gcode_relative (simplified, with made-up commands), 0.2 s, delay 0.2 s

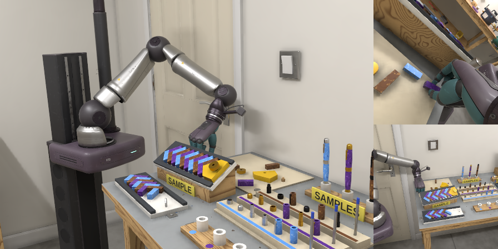R 463 133 883, 0 0 -100, -20 -98 0, 3, tips 15 33 124, 17 57 125, 7 44 71, -10 41 63, -21 39 57. Base. Camera 1246 -856 1295, -64 74 -22, 76 65 -4

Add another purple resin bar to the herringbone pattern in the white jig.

G91 G1 X0.5 Y-5.6 Z31.5 A-0.3 B-0.4 C0.5 S0.0
M100 (middle) 0.0 0.1 -2.7
M100 (ring) 0.1 0.0 -2.5
M100 (little) -0.5 -0.2 -1.6
